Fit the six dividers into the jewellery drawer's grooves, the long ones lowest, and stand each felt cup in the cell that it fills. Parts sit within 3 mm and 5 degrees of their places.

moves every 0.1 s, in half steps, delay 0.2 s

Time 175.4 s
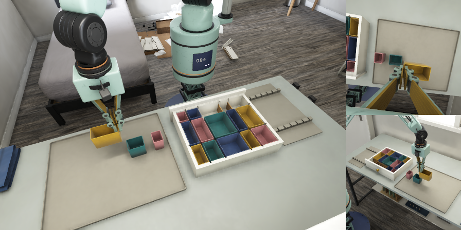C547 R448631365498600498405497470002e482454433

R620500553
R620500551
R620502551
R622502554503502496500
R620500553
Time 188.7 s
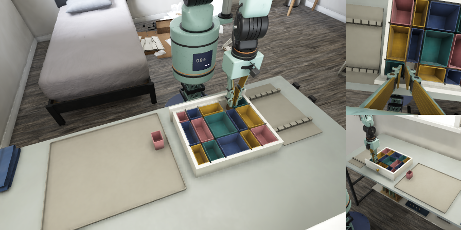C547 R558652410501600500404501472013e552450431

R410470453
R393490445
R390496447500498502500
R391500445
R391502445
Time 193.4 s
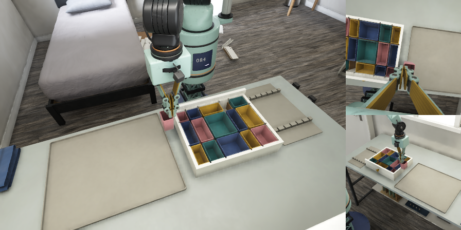C547 R496629378498600498405498470002e509443439

R614500560503502496500
R614502560
R614502560
R614500560
R612502560503502495500
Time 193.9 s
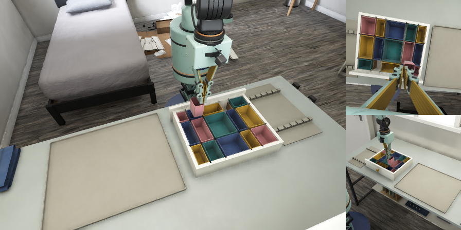C547 R524629392497600498404497471002e525438444

R609504557
R594508550
R574512540
R548516526
R526518513503500496500
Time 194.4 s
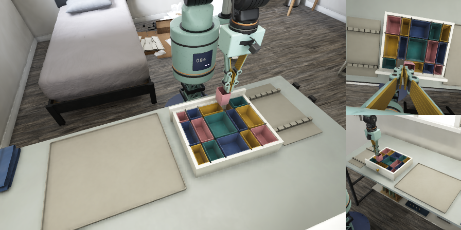C547 R553630408498600499404497472002e546436451

R511512504
hold
R500500500
hold
hold
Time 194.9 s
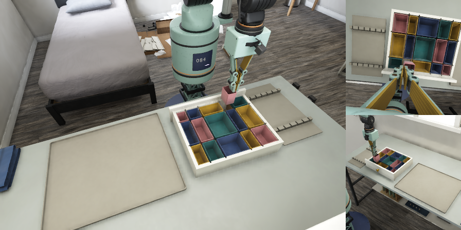C547 R557632409499600500404499472002e548437449

hold
R500512500
R500522500500500498500
R500530500
R500534502
R500542500
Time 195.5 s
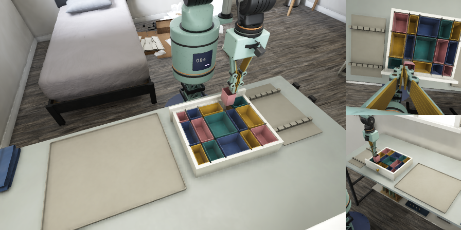C547 R557635409500600500404500472002e548438447

R500550500
R500552500
R500550502
R500538502
R500524500498500500510
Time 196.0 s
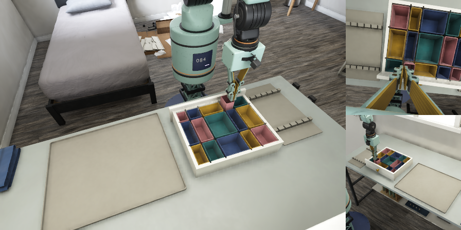C547 R557647409500600500404500472002e551447435

R500510500500500500507
hold
R500500500
hold
hold
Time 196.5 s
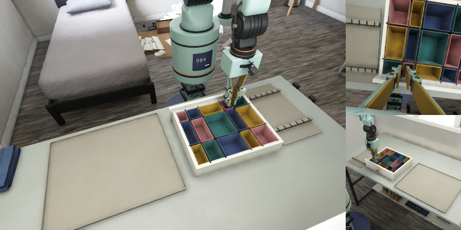C547 R557653410500600500404500472014e552452429

hold
hold
hold
R500488500
R500472500
R500444500
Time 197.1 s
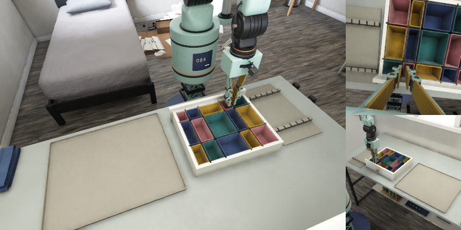C547 R557653410500600500404500472013e552452429

R500422500500500500540
R500402500500500500540
R500394500500500500540
R500400500502500500540
R500412500502500500540
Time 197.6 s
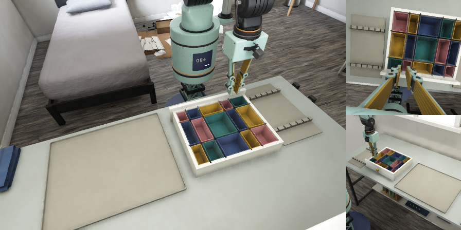C547 R557633409500600499404500472026e548439445

R500440498502500500533
R500464502
R500484498
hold
hold
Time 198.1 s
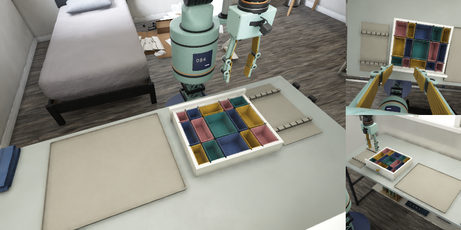C547 R557616410500600499404500472080e543428466

hold
hold
hold
hold
hold
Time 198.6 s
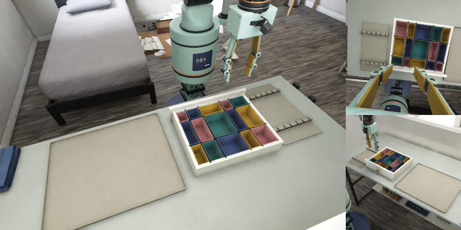C547 R557615409500600500404500472080e543428466

hold
hold
hold
hold
hold
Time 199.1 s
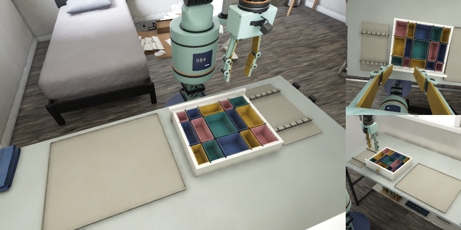C547 R557615409500600500404500472080e543428466

done
